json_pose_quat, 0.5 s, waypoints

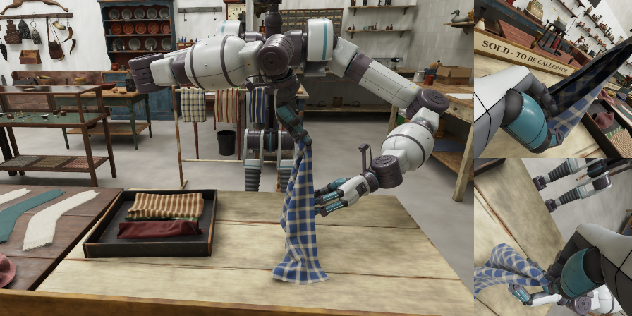R 622 96 1119, 34 50 -79, -89 -9 -44, 0, tips 15 50 153, 30 59 154, 5 66 155. L 623 135 928, -18 -89 -42, -98 20 -1, 28, tips 21 -34 153, 30 -82 154, 6 -83 155. Base. Camera 1499 11 1402, -93 -11 -36, -11 99 -2
{"right": {"position": [0.622, 0.096, 1.119], "rotation": [0.322, -0.736, 0.595, 0.026], "gripper": 0.000, "thumb": [0.015, 0.050, 0.153], "index": [0.030, 0.059, 0.154], "middle": [0.005, 0.066, 0.155]}, "left": {"position": [0.623, 0.135, 0.928], "rotation": [0.417, 0.530, -0.654, 0.342], "gripper": 0.028, "thumb": [0.021, -0.034, 0.153], "index": [0.030, -0.082, 0.154], "middle": [0.006, -0.083, 0.155]}, "base": [0.000, 0.000, 0.000]}

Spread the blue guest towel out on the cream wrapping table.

{"right": {"thumb": [0.022, 0.063, 0.149], "index": [0.029, 0.053, 0.151], "middle": [0.006, 0.060, 0.152]}, "left": {"position": [0.622, 0.134, 0.928], "gripper": 0.010, "thumb": [0.021, -0.045, 0.153], "index": [0.030, -0.076, 0.154], "middle": [0.006, -0.073, 0.155]}}
